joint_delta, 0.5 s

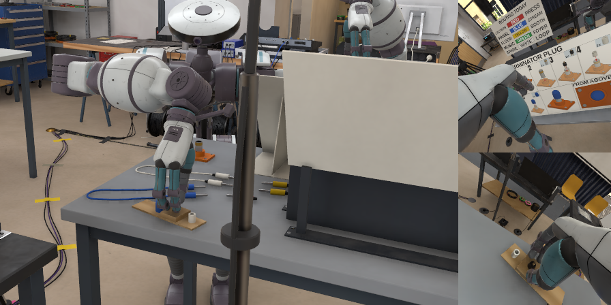R joints 143 20 -94 75 -114 83 -104, 973 -22 43, 0 1 -100, 94 -35 0, 23, tips 21 37 153, 34 80 154, 9 80 154. L joints 145 85 -48 120 98 -108 36, 500 448 287, 1 0 -100, -100 0 -1, 119, tips 22 14 152, 30 -130 154, 6 -130 154. Torso joints 194. Base. Camera 2045 73 515, -95 2 -32, 1 100 3

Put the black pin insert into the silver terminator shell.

R497500499501497497503487t501510498i499495499m500495499 B500500500
